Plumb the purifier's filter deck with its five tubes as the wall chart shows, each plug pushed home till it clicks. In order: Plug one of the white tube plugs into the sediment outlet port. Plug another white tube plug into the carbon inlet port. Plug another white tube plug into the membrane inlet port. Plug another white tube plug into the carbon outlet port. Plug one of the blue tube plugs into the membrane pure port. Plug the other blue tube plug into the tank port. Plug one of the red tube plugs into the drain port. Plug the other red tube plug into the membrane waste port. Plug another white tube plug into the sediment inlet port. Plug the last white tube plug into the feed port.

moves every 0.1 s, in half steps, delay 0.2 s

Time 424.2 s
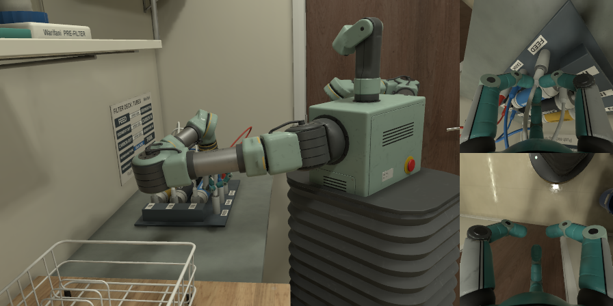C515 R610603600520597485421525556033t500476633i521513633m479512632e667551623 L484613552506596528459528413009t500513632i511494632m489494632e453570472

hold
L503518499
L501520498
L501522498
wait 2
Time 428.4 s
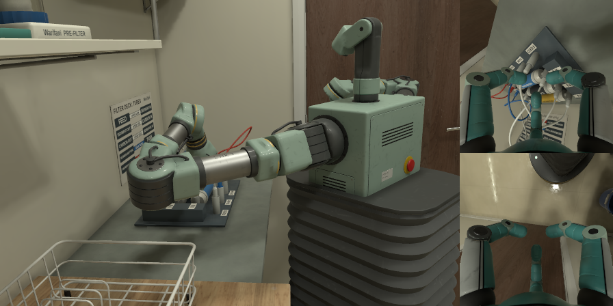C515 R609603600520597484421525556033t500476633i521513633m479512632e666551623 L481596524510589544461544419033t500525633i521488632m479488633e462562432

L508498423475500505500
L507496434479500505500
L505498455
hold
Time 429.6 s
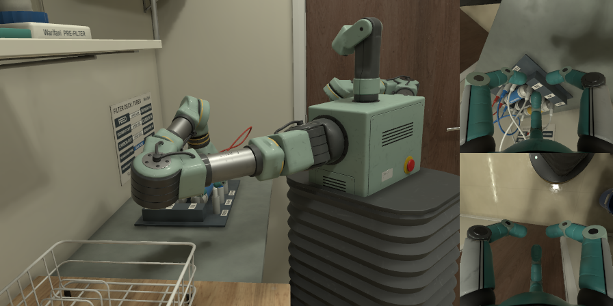C515 R609603600520597484421525556033t500476633i521513633m479512632e666551623 L482597508507596527460528413033t500525633i521488632m479488633e465559426

hold
hold
hold
hold
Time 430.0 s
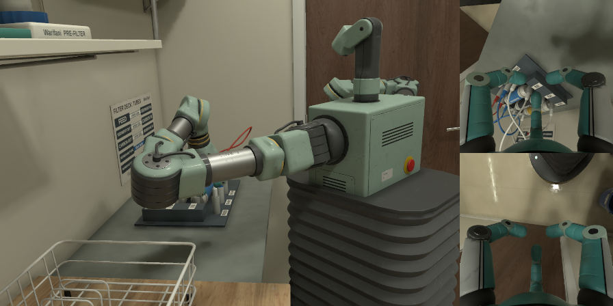C515 R609603600520597485421525556033t500476633i521513633m479512632e666551623 L482597508507596528459528413033t500525633i521488632m479488633e465559426

done
